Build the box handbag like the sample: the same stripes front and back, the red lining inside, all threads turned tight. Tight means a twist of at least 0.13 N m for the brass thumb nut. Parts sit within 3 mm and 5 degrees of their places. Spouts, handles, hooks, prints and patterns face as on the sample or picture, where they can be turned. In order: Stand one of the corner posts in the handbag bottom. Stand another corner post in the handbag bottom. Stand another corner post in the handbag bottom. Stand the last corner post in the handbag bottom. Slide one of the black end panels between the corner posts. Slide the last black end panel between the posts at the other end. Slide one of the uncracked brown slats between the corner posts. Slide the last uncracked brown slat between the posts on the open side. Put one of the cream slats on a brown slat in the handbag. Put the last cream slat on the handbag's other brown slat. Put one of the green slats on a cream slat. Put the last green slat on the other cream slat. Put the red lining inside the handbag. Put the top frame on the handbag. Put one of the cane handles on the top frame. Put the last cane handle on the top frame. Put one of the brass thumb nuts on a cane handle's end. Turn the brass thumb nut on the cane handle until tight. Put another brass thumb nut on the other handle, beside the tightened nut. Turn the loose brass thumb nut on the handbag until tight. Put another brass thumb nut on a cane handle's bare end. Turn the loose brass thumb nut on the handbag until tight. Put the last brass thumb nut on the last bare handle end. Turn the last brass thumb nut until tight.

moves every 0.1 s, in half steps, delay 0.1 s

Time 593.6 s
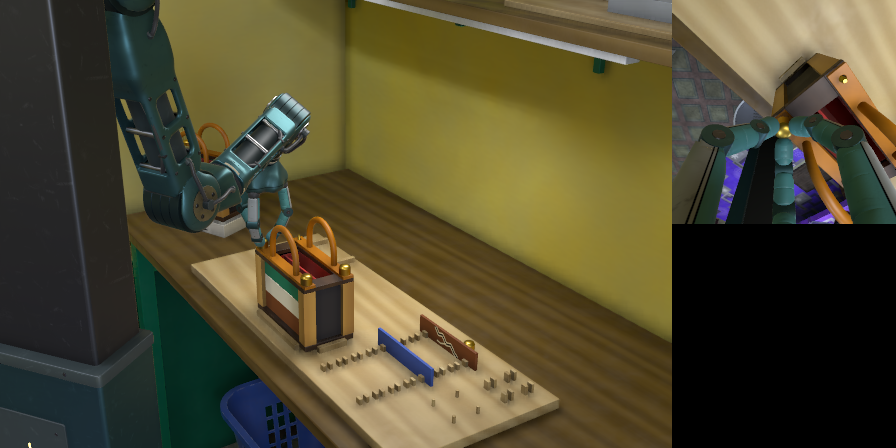C523 R464661614500600500558500419013t500485653i513507653m487508652e440618546

R500504498500622500500
R500498500500604500500
R498494500500524500500
R500492498501438498500
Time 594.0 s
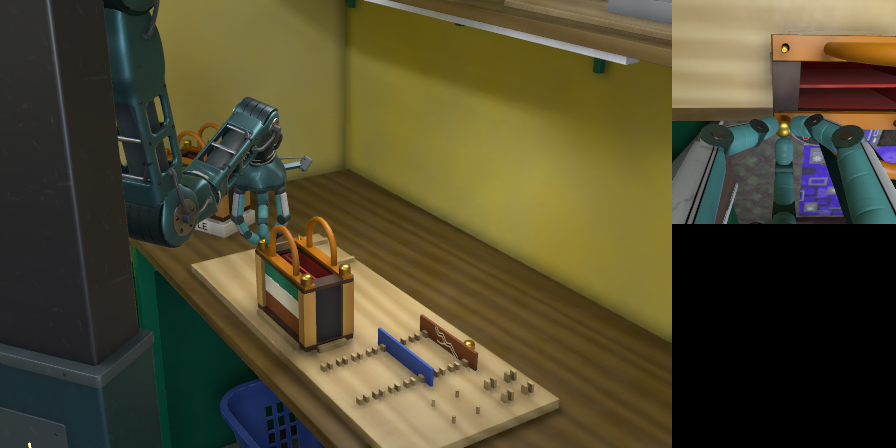C523 R464661614499600499503499400014t500485653i513508653m487507652e435620541

R502492500502392500500
R502496501500382500500
R501502504500382500500
R501506504500390502500
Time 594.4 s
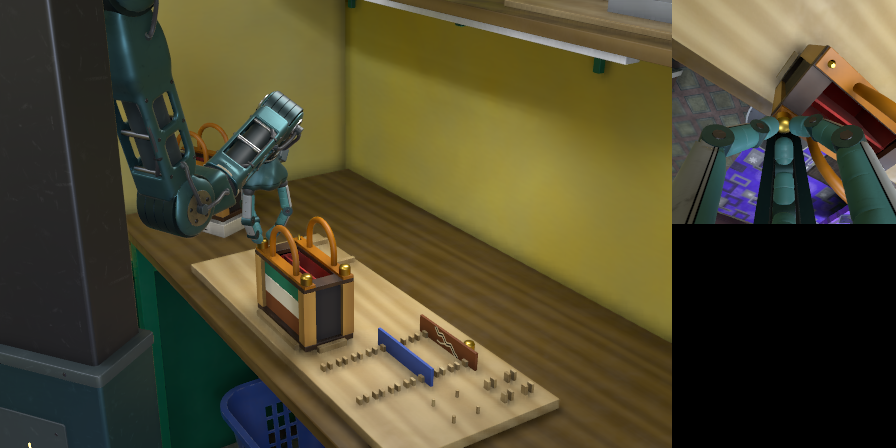C523 R464660614501600499576499435013t500485653i513507653m487507652e442617549

R500502502500430502500
hold
hold
R500500498
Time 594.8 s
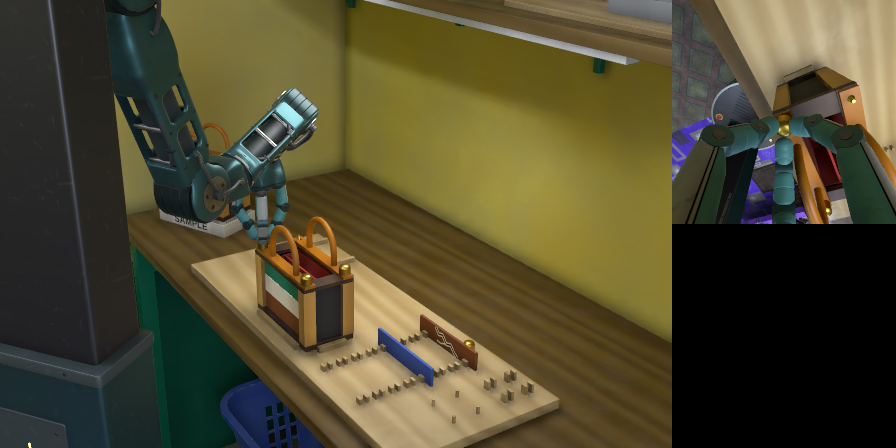C523 R464660614500600500592500461013t500485653i513507653m487507652e445616553

hold
R500502500500500500500
R500506500500526500500
R502512500500572500500
